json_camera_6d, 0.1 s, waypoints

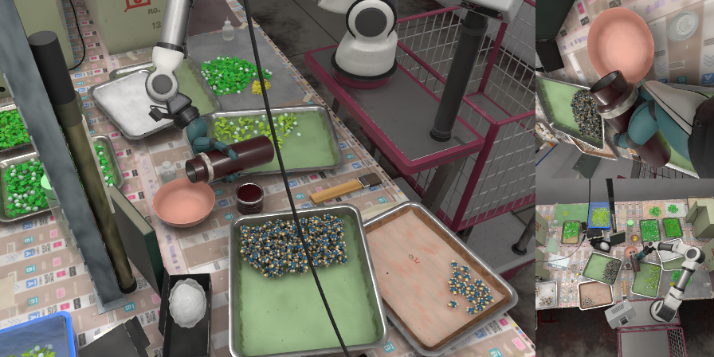R -81 -26 1137, 86 41 -31, -13 76 64, 44, tips 15 17 123, 20 73 124, 4 78 125, -13 83 121. Camera 887, 0 -71 -71
{"arm": {"position": [-0.081, -0.026, 1.137], "rotation": [-0.497, 0.507, -0.704, -0.131, 0.758, 0.639], "gripper": 0.044, "thumb": [0.015, 0.017, 0.123], "index": [0.020, 0.073, 0.124], "middle": [0.004, 0.078, 0.125], "ring": [-0.013, 0.083, 0.121]}}

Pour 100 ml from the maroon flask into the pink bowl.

{"arm": {"position": [-0.082, -0.029, 1.133], "rotation": [-0.502, 0.548, -0.669, -0.090, 0.736, 0.671], "gripper": 0.029, "thumb": [0.018, 0.053, 0.114], "index": [0.021, 0.052, 0.119], "middle": [0.005, 0.065, 0.121], "ring": [-0.012, 0.076, 0.120]}}
